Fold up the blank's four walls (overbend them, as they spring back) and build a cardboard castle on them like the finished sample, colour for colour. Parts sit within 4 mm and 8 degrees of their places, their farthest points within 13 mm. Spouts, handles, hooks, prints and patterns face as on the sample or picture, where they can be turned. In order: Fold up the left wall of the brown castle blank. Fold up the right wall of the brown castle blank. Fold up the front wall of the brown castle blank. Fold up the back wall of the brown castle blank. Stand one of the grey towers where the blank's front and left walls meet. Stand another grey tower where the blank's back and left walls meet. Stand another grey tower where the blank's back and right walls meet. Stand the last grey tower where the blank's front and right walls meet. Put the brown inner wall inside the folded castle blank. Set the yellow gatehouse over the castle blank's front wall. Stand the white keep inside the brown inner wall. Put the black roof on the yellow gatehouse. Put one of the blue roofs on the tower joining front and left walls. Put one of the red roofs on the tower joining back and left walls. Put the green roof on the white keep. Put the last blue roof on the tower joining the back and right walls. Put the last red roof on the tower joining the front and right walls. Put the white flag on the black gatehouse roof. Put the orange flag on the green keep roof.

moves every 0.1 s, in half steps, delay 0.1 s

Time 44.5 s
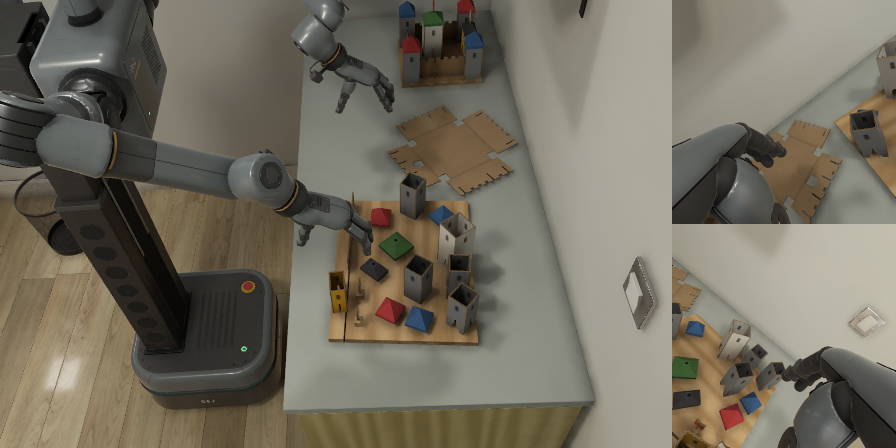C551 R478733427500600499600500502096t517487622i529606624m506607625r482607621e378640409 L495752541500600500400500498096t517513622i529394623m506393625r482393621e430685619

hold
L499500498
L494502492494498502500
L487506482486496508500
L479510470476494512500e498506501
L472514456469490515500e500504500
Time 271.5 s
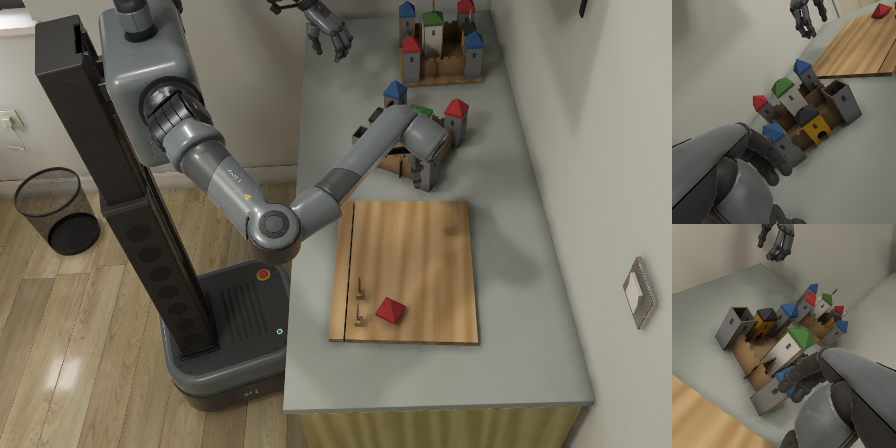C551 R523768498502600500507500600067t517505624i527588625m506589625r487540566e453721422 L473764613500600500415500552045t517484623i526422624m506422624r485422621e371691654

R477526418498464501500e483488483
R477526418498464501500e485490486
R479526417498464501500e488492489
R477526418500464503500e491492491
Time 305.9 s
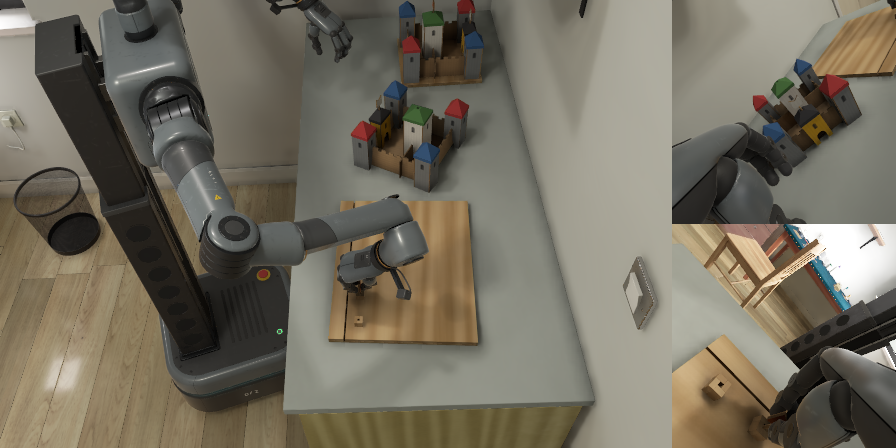C551 R487796442501597523400499509001t517537624i524555625m506554626r487540567e437710409 L473764614500600500415500552045t517484623i526422624m506422624r485422621e371691654

Rt501507497i500497498m500498498r500500497
Rt501507498i500498499
R500494500i500497499r500500497
R500486500r500500497
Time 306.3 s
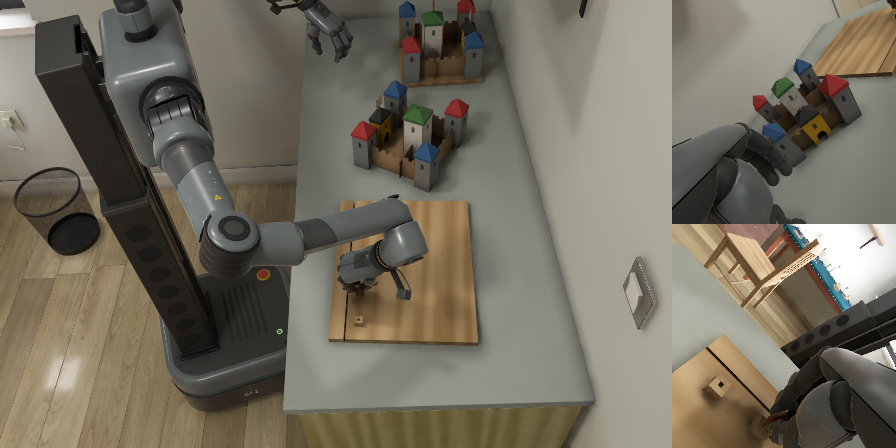C551 R487796442501597523400499509001t517538623i524555624m506555624r487540564e437710409 L473764613500600500415500552045t517484623i526422624m506422624r485422621e371691654

R499474498r500500497
R499466498
R498470501r500501498
R500480500
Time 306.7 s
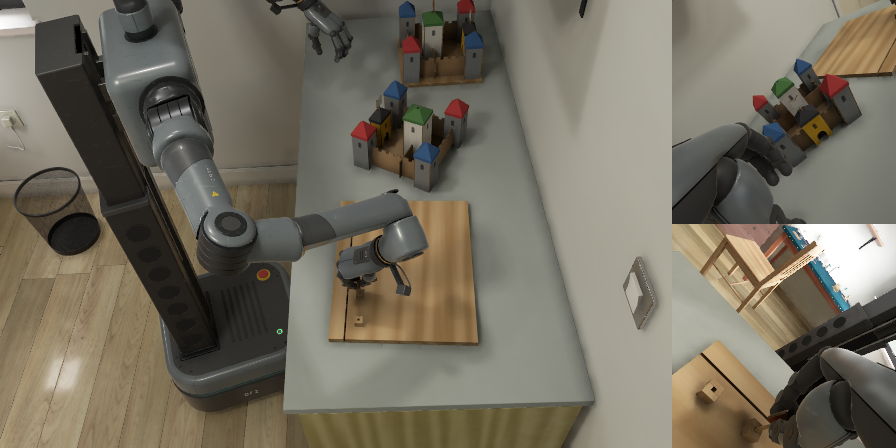C551 R487790442502597523400500509000t517538623i524555624m506555624r487540561e436705409 L473764613500600500415500552045t517484623i526422624m506422624r485422621e371691654

R500492500
Rr500501498
hold
hold
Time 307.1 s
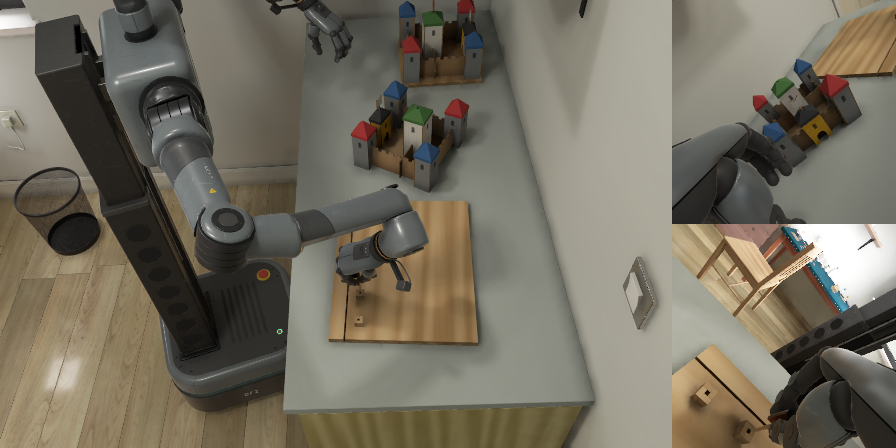C551 R487788442501597524400499509000t517538623i524555624m506555624r487542558e436705408 L473764613500600500415500552045t517484623i526422624m506422624r485422621e371691654

hold
R502496510
R507492524500502500500
R516484547500506500500
R524478566500508500500
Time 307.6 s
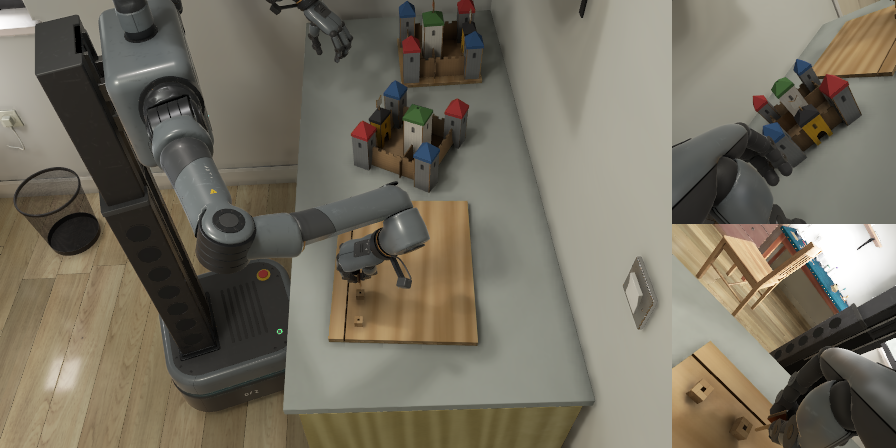C551 R488787445502597523400499510000t517538623i524555624m506555624r487542558e437707409 L473764613500600500415500552045t517484623i526422624m506422624r485422621e371691654

R531474586500508500500
R533470596500510500500
R535468602500512500500
R534468601500512500500e547528536
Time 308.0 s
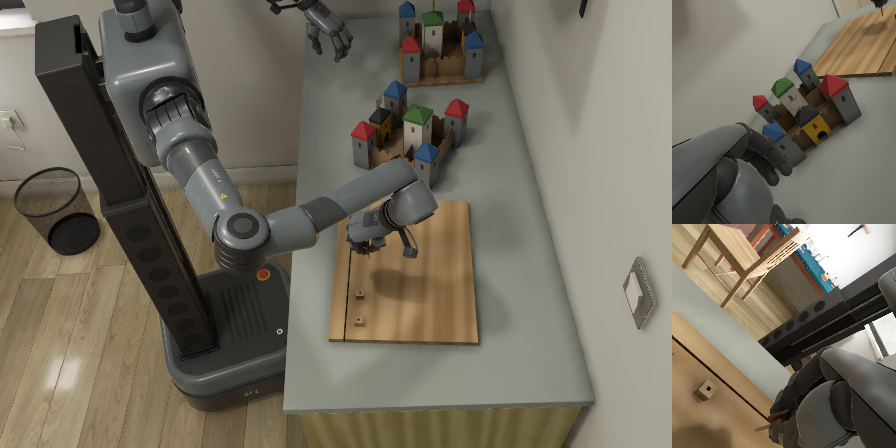C551 R495782464503597523401499517000t517538623i524555624m506555624r487542558e445715414 L473764613500600500415500552045t517484623i526422624m506422624r485422621e371691654

R534468601500510500500
R534468601500510500500
R534470601500512500500
R534470601500512500500
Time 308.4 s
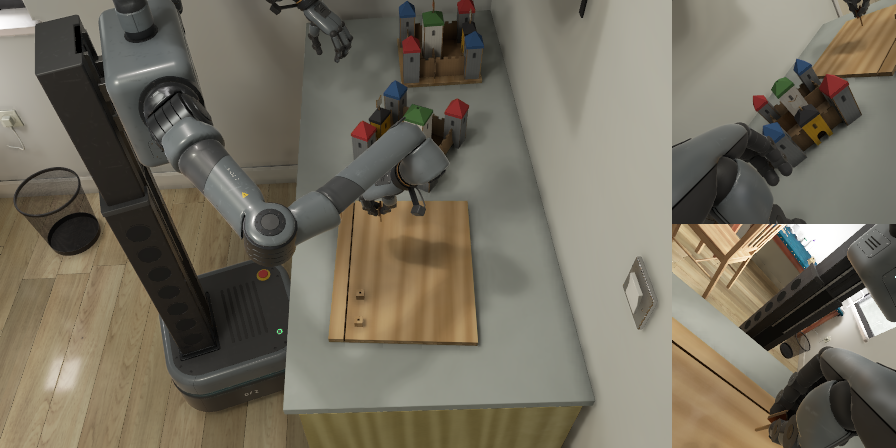C551 R502776483504597522403499524000t517538623i524555624m506555624r487542558e453719422 L473764613500600500415500552045t517484623i526422624m506422624r485422621e371691654

R534468601502510499500
R533468599500510497500
R534468601499512498500
R534468601500512500500
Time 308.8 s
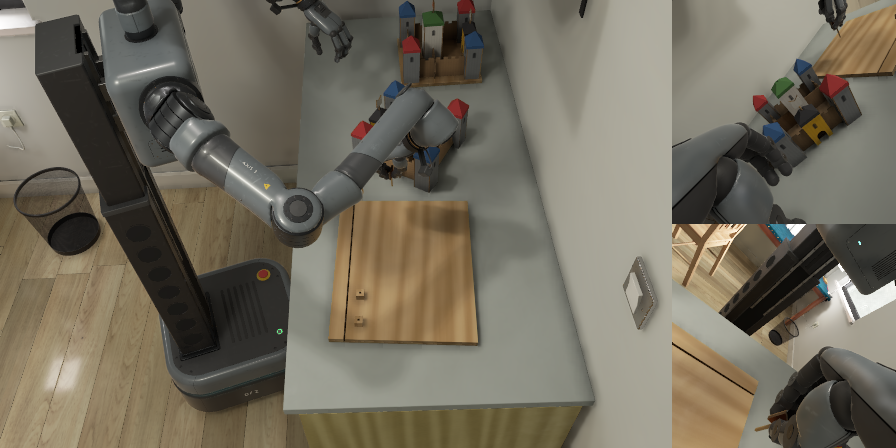C551 R510769505506598521405500531000t517538623i524555624m506555624r487542558e464723435 L473764613500600500415500552045t517484623i526422624m506422624r485422621e371691654

R535468600502512499500
R534470601500512497500
R534468601499510498500e537482584
R534468601500510500500e535474588
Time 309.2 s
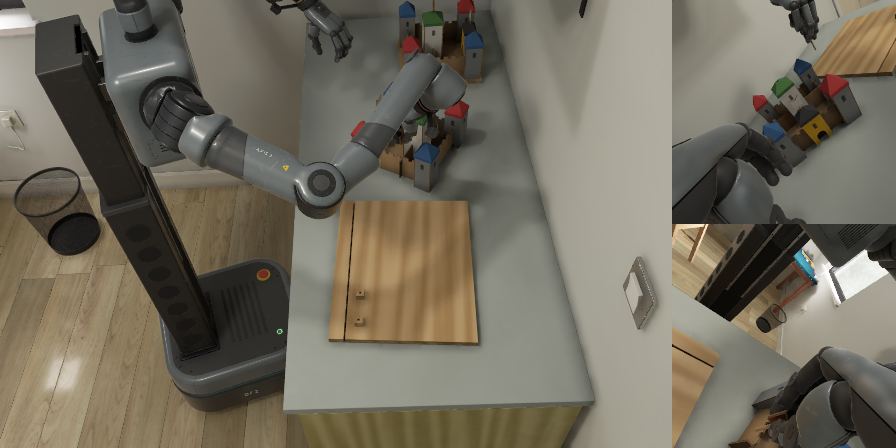C551 R517763526508598520408500540000t517538623i524555624m506555624r487542558e474723452 L473764614500600500415500552045t517484623i526422624m506422624r485422621e371691654

R534468601502512499500
R534470598500512497500
R531476586500510497500
R525484570500508500500
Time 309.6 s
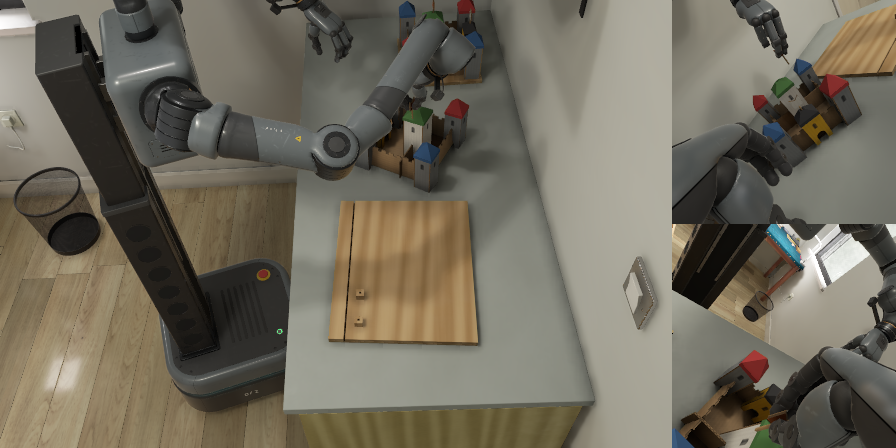C551 R526755550510598518412500548000t517538623i524555624m506555624r487542558e481716477 L473764614500600500415500552045t517484623i526422624m506422624r485422621e371691654

R514500541
R507512517
hold
hold
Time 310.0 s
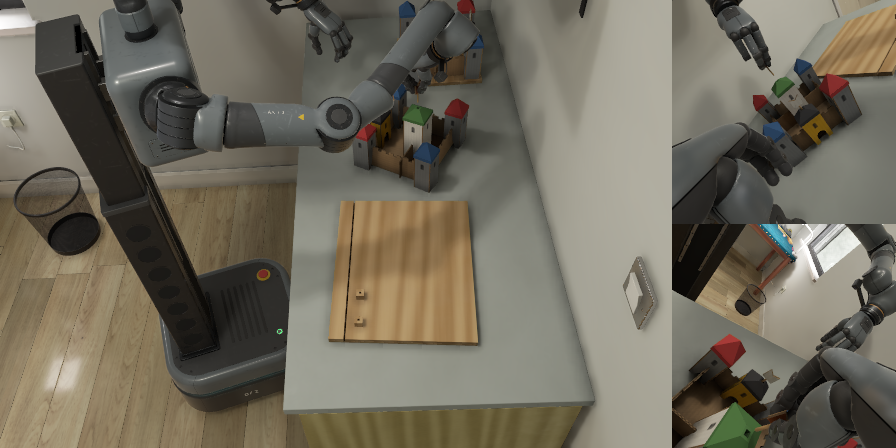C551 R529756558510598517413500550000t517538623i524555624m506555624r487542558e481714484 L473764614500600500415500552045t517484623i526422624m506422624r485422621e371691654

hold
hold
R498506501504502499500
R500514500507502500500
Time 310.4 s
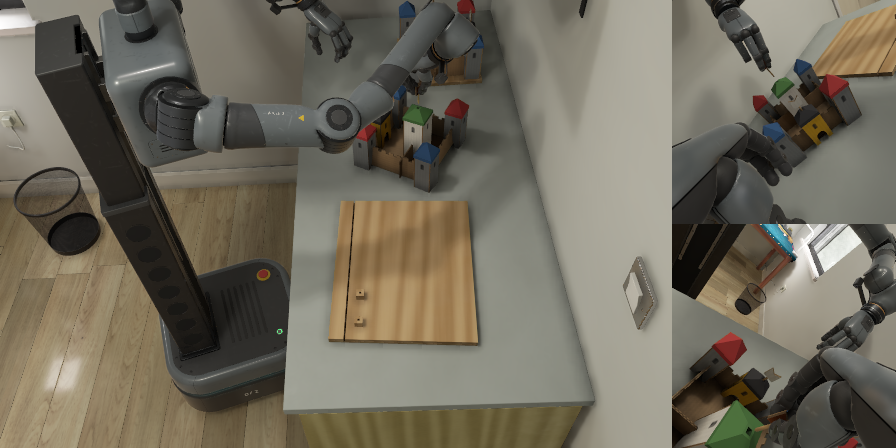C551 R529756558510598518413500550000t517538623i524555624m506555624r487542558e481714484 L473764613500600500415500552045t517484623i526422624m506422624r485422621e371691654

R500518497506502501500
R499518498504502502500t500505499i500496499
R498518501
R498520501
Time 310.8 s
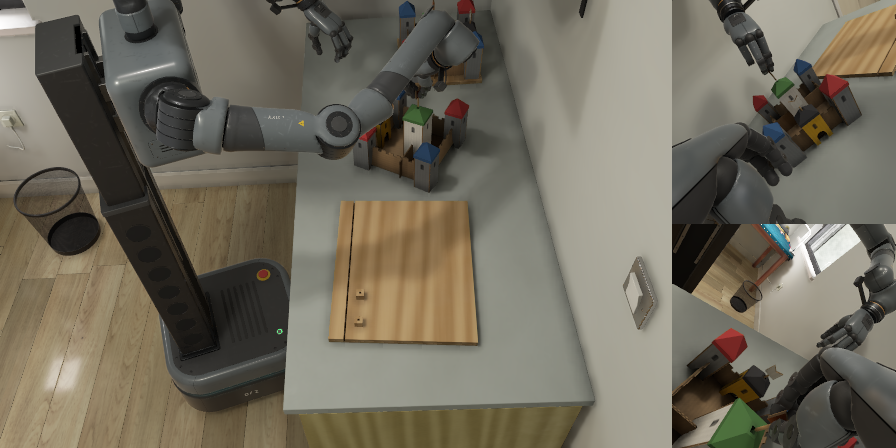C551 R529760558510597522414498551001t517538623i524554625m506555624r487542558e480717482 L473764613500600500415500552045t517484623i526422624m506422624r485422621e371691654

R500518500
R499516498
R500514500
R502514499
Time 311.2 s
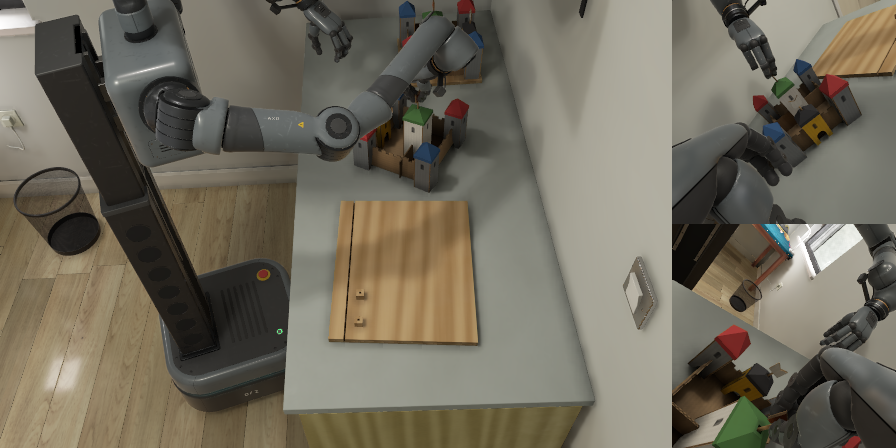C551 R529762558510597522414498551000t516538623i524554625m506555625r487542558e480718482 L473764614500600500415500552045t517484623i526422624m506422624r485422621e371691654

R502514499
R500512500
hold
R500506500
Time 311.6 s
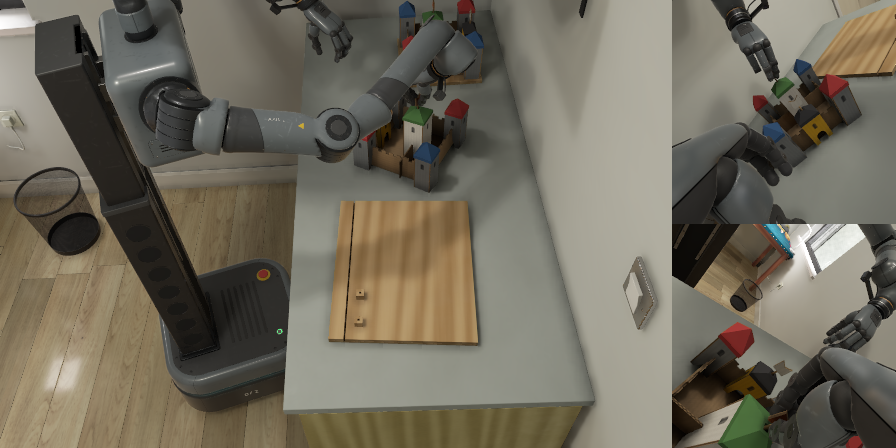C551 R529765558510597522414497551000t516538623i524554625m506555624r487542558e480719482 L473764613500600500415500552045t517484623i526422624m506422624r485422621e371691654

hold
hold
R500500500
hold
hold
hold
R500500500
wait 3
Rm500498499
Rt501503499i500499499m500499499
Rt500499500i500501500m500501500
hold
Rt500498500i500501500m500502500
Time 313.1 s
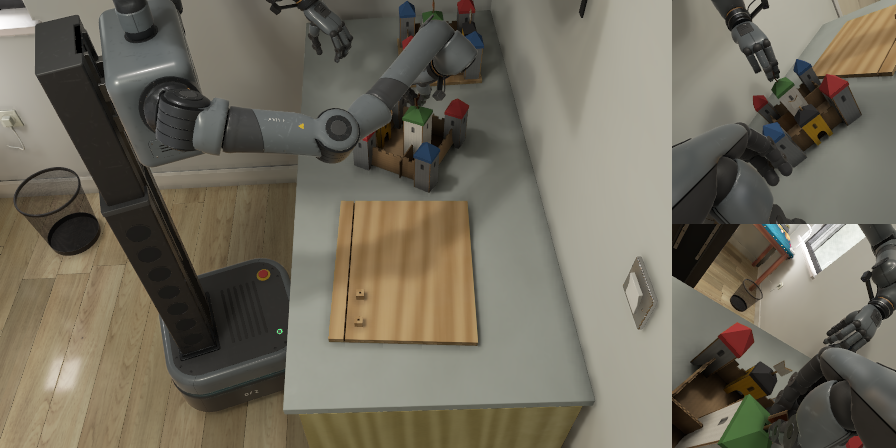C551 R529765558510597522414498551002t516537623i524555624m506555624r487542558e480719482 L473764614500600500415500552045t517484623i526422624m506422624r485422621e371691654

Rt500498500i500502500m500502500
Rt500497500i500504500m500504500
Rt500496500i501506500m500505500r500499504
Rr500499505
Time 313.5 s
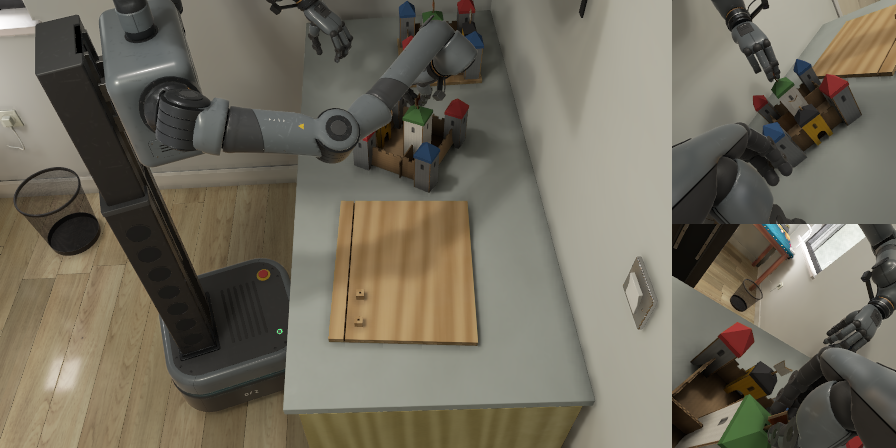C551 R529765558510597522414498551008t516534623i524558624m506559624r487542558e480719482 L473764614500600500415500552045t517484623i526422624m506422624r485422621e371691654

Rr500499506
Rt501500500r500499505
R500494500t501498500i500502500m500502500
R500486500t500499500i500501500m500501500r500500502
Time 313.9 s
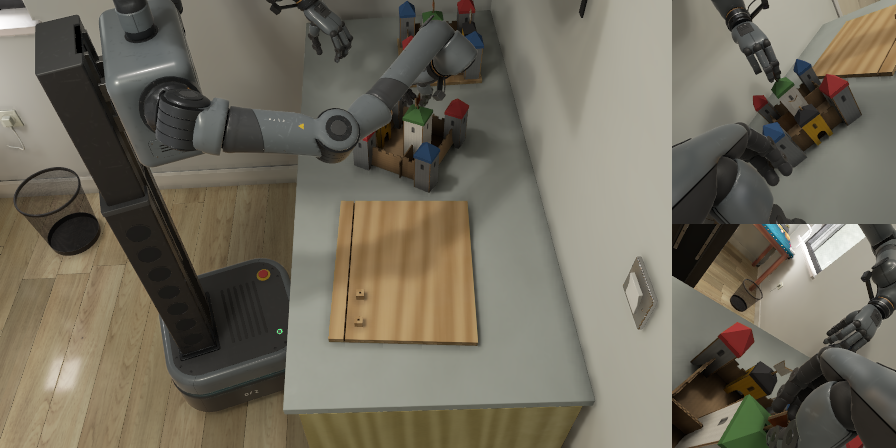C551 R529764558510597522414497551014t517531623i525562624m506562624r487540565e480719482 L473764614500600500415500552045t517484623i526422624m506422624r485422621e371691654

R493474493t500494500i501506500m500506500
R482460485t500489500i501511500m500511500
R461454471t500485500i501515500m500515500
R435460453t500483500i502517500m500517500
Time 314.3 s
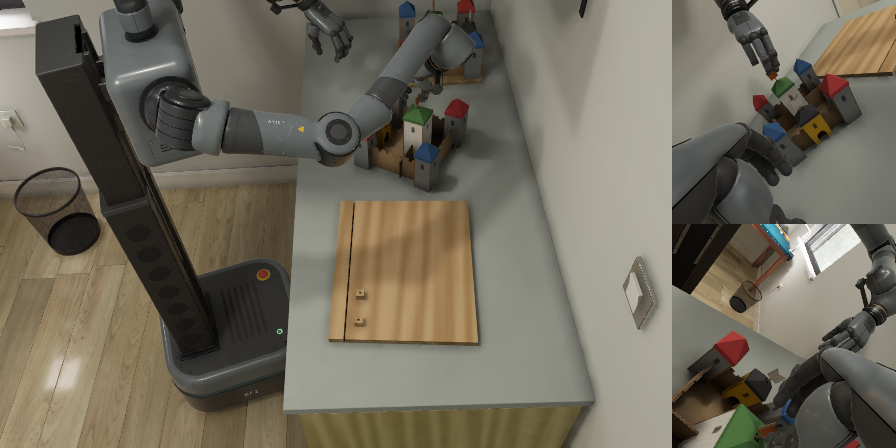C551 R526758556511597522414498551031t517523624i526570624m506571624r487540566e480719479 L473764614500600500415500552045t517484623i526422624m506422624r485422621e371691654

R425470445
R430474449501500502500
R448482463t500497500e485504440
R465490478
